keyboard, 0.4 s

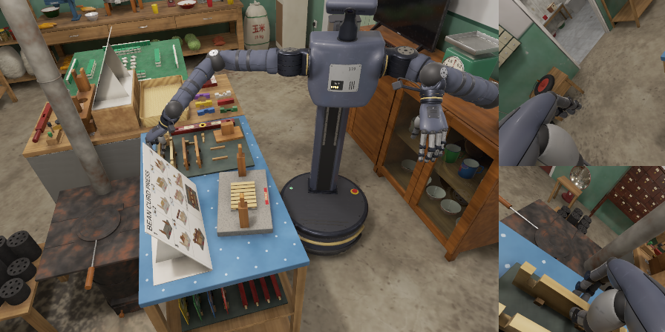R -450 881 1132, -2 100 1, -98 -2 -20, 10, tips 15 32 124, 24 57 126, 6 58 126, -10 40 66, -21 39 59. L 503 660 822, 0 100 0, 13 0 99, 96, tips 15 12 123, 21 -106 124, 4 -106 125, -13 -107 122, -28 -104 102. Base. Camera 957, -3 65 75, 100 5 0

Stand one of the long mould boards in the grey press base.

R> r5 w1 x10 thumb 1 10 -2 index -1 -3 -2 middle 0 -6 -3 ring 0 0 -3 little 0 1 -3
